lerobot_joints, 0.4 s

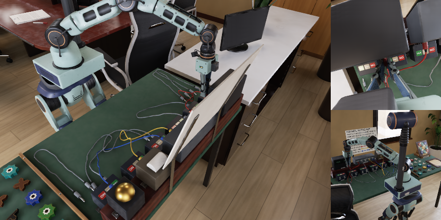R joints -36 59 -21 54 16 65 21, 644 299 152, 10 -1 -99, -2 -100 1, 13. Torso joints 384. Base. Camera 1016 -536 833, -43 60 -67, 79 61 3
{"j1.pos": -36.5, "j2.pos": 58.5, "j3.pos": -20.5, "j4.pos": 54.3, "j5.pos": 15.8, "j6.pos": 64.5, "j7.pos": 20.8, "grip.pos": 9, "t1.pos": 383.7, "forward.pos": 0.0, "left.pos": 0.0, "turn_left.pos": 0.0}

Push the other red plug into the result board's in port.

{"j1.pos": -34.0, "j2.pos": 62.5, "j3.pos": -20.3, "j4.pos": 46.0, "j5.pos": 15.8, "j6.pos": 67.0, "j7.pos": 20.8, "grip.pos": 0, "t1.pos": 383.7, "forward.pos": 0.0, "left.pos": 0.0, "turn_left.pos": 0.0}
